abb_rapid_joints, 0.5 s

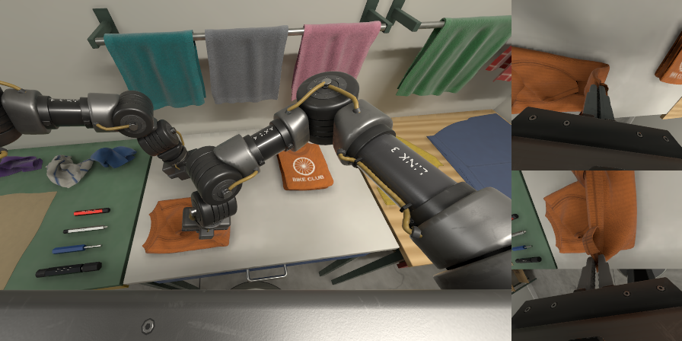R joints 86 -16 -106 108 -62 -23 22, 320 153 997, 9 33 -94, 15 -94 -32, 8. L joints 91 37 -110 109 -54 0 -12, 482 182 996, 0 -30 -95, 13 -95 30, 2. Torso joints 870. Base. Head 0 54. Camera 123 0 1556, 58 0 -81, 0 -100 0
T_ROB_R: MoveAbsJ [86.4,-15.8,-106.2,108.0,-62.1,-22.8,21.9], vmax, fine, tool0;
T_ROB_R: g_MoveTo 7.6;
T_ROB_L: MoveAbsJ [90.6,37.5,-110.4,109.5,-54.5,-0.4,-12.3], vmax, fine, tool0;
T_ROB_L: g_MoveTo 2.3;
Set_torso [870.3];
Set_base [0.0,0.0,0.0];
Set_head [0.0,54.4];

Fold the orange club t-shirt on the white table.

T_ROB_R: MoveAbsJ [86.4,-15.9,-106.2,108.1,-62.1,-23.0,22.1], vmax, fine, tool0;
T_ROB_R: g_MoveTo 8.2;
T_ROB_L: MoveAbsJ [90.7,37.5,-110.4,109.4,-54.6,-0.3,-12.3], vmax, fine, tool0;
T_ROB_L: g_MoveTo 0.4;
Set_base [-0.1,0.0,0.0];
